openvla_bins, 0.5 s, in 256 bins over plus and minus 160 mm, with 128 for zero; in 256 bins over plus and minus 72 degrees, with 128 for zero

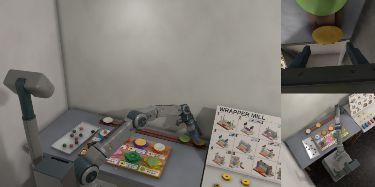R 386 290 1654, 53 83 21, 34 -43 84, 81. Base. Camera 1071, 3 -89 -46

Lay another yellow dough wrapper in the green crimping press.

128 144 137 128 128 128 188 128 128 128
